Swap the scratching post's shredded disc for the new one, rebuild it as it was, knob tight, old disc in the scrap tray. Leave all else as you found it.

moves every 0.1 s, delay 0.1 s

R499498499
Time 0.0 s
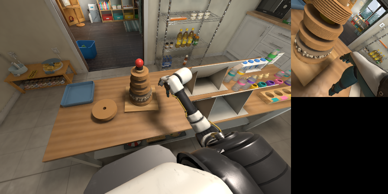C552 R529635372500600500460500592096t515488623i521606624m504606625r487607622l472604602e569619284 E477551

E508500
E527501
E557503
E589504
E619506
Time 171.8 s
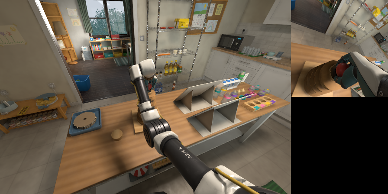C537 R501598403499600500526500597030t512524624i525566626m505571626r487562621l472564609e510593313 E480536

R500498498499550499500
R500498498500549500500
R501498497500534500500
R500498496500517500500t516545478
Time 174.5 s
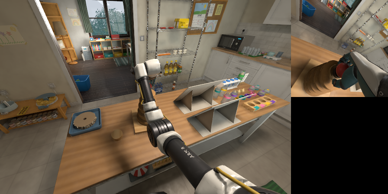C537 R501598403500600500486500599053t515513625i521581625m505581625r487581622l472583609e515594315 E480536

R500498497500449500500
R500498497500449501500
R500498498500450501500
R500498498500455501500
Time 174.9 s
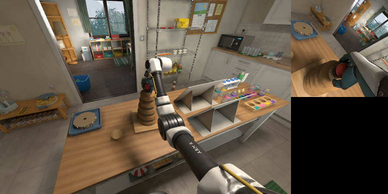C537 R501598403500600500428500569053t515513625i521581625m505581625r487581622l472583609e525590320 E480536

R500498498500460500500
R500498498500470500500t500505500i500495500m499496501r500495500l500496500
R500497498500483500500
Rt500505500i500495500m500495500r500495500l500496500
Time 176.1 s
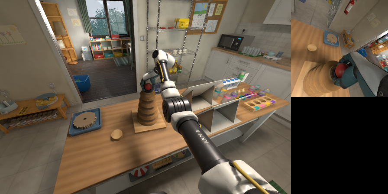C537 R502598402500600500402500518035t515520624i521570625m504569626r487567622l472570609e528573326 E480536

Rt505546479m501486495
R498498499500508500500t505545478i499473490m501483494r500497500l501498500
R497498499500521500500
R497498499500534500500r500498500
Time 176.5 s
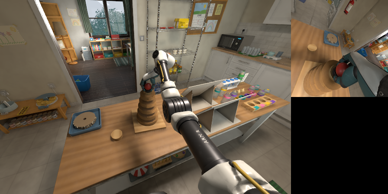C537 R502598402500600500402500520031t515524624i522570625m504571626r487565622l472568609e528574326 E480536

R497498500500542500500t508545479i497474491l500499500
R498498501500542500500t513546478i497476491
R499498501501529500500
R500498501501515499500t518546478m499481493r501494498
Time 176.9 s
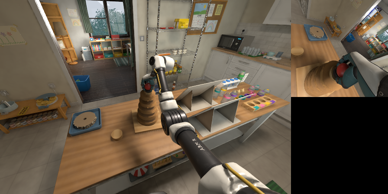C537 R501598403499600499421500561031t506524623i523568625m505572626r487564622l473566609e527588322 E480536

hold
Rt519547477r501495498
Rt519547477r500498499
hold
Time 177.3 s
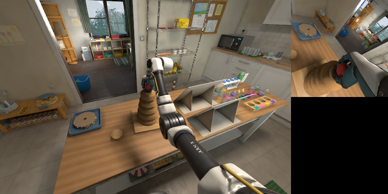C537 R501598403499600500428500570031t508524624i523568625m504572626r488562621l473566609e526590320 E480536

R499498500500514500500
R499498500500534500500
R499498500500538500500
R499498500500525500500
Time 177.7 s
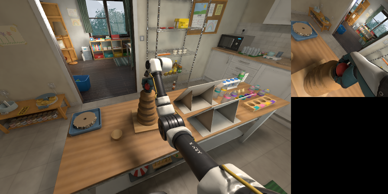C537 R501598403499600500440500580032t510524624i523568625m504572626r487561621l473566609e523592319 E480536

Rt521546477i496474491r500497499
hold
Rt523547476r500499500
R500498500500506499500i496474490r500501501
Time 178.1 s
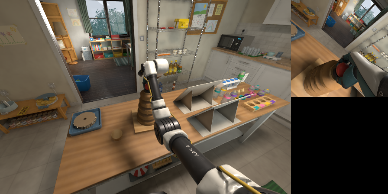C537 R501598403499600500457500590030t507524623i524568625m503571626r487560620l473566609e520594317 E480536

R499498500500518499500
R499498500500527499500r500502501
R499498499500523499500
R500497499500513499500i498475490r500503500
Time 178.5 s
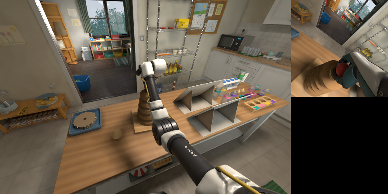C537 R501598403499600500472500596029t504525623i522568625m503571625r487561621l473566609e517595316 E480536

hold
R501497499r500499499
Rt526546479i497476491r501495499
R500497499500500499500t515523495i498489497m500492498r500498500
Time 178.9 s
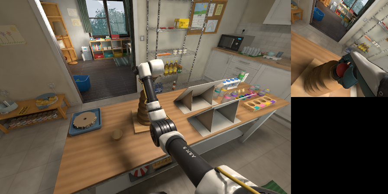C537 R501598403499600500480500598029t501525622i523567625m504571625r487563621l473566609e516595315 E480536

R500497499500493499500t500499500i500501500m500500501r500502501
R500497499500491499500t500498500i500502500m500502500r500505501l500503500
Rt500496500i500504500m500504500r500507500l500505500
R500492498t504488500i499512500m500512499r500512500l500514500
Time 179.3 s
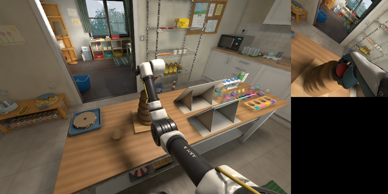C537 R501598403499600500472500596033t501523623i523569625m503572626r488563621l473566609e518595316 E480536

R499482498t510489501i499514500m500509500r500509500l500513500
R497470496t510490501i498513500m500509499r500514500l500514500
R495460494500501500500t508500501i499500500m500499500r500507500l500505500
R489461489500503500500t505497501i499502500m501503500r500510500l501504500
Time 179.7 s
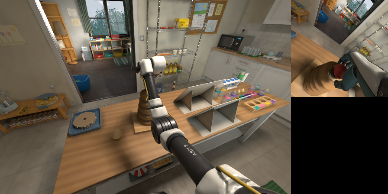C537 R501593403500600500471500596056t510511624i522583625m503582626r488576621l472582610e517591317 E480536

R481468483500504500500t503500500i500499500m501499500r500503500l500502500
R475479477500505500500t502494500i500506500m500505500r500507500l500504500
R473485475500506500500t501500500i500501500m500501500r500501500l500503499
R474489476500506500500t501495500i500505500m500506500r500506500l500504499
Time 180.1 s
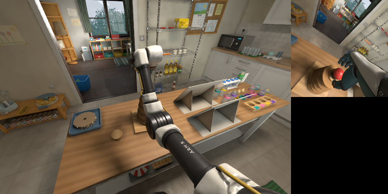C537 R496581398499600500475500597059t514510624i521584625m504584625r488584621l472587610e510586317 E480536

R477491479500505500500t500496500m500504500
R484494485500504500500
R492496492l500501500
hold
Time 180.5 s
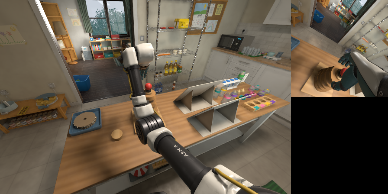C537 R487578390499600500482499598069t515505624i521588625m504589625r487590622l472591609e502586313 E480536

hold
hold
R499498498
hold
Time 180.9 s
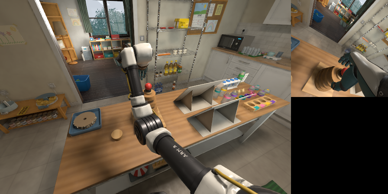C537 R487578390499600500483500599070t515504624i521589625m504589625r487590621l472591609e501586312 E480536

hold
hold
hold
hold
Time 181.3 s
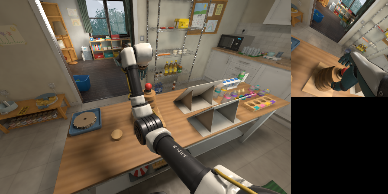C537 R487578390499600500483500599070t515504624i521589625m504589625r487590621l472591609e501586313 E480536

hold
hold
hold
hold
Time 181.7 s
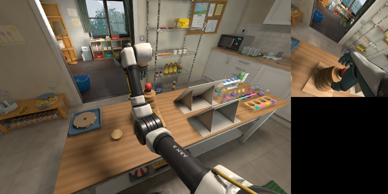C537 R487578390499600500483500599070t515504624i521589625m504589625r487590621l472591609e501586313 E480536

done
